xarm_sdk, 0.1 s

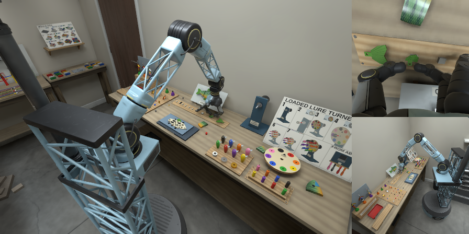R 716 -269 24, 0 0 -100, 30 95 0, 17, tips 0 -22 158, 30 121 160, 0 18 160, -30 121 160. Base. Camera -332 -458 773, 73 35 -59, 40 -92 -4
arm.set_servo_cartesian([716.0, -268.6, 24.0, 179.8, -0.2, 162.7])
arm.set_gripper_position(97)
arm.move_thumb(0.0, -22.5, 158.5)
arm.move_index(30.3, 120.8, 160.5)
arm.move_middle(0.0, 18.3, 160.3)
arm.move_ring(-30.3, 121.0, 160.3)
base.move(0.0, 0.0, 0.0)

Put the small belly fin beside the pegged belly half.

arm.set_servo_cartesian([715.8, -268.7, 18.6, 179.8, -0.1, 162.7])
arm.set_gripper_position(55)
arm.move_thumb(0.0, -19.4, 155.5)
arm.move_index(30.3, 122.3, 158.5)
arm.move_middle(0.0, 10.8, 156.4)
arm.move_ring(-30.3, 122.5, 158.3)
